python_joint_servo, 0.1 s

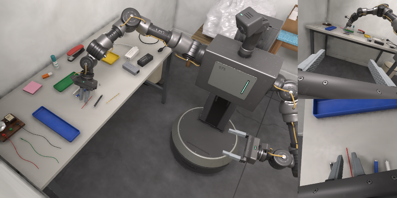R joints -38 122 14 79 -33 25 -73, 593 -623 46, 49 8 -87, 15 -99 0, 22. L joints 35 37 -7 128 -66 16 -104, 442 119 116, 12 -98 -12, -99 -13 1, 110. Torso joints 502. Camera 1033 42 969, -54 -32 -78, -55 84 4
right.servo_j([-0.670, 2.123, 0.248, 1.374, -0.576, 0.429, -1.281])
right.gripper.move(0.022)
left.servo_j([0.605, 0.646, -0.117, 2.240, -1.150, 0.277, -1.810])
left.gripper.move(0.110)
torso.move(0.502)

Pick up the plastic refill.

right.servo_j([-0.670, 2.123, 0.247, 1.374, -0.573, 0.428, -1.282])
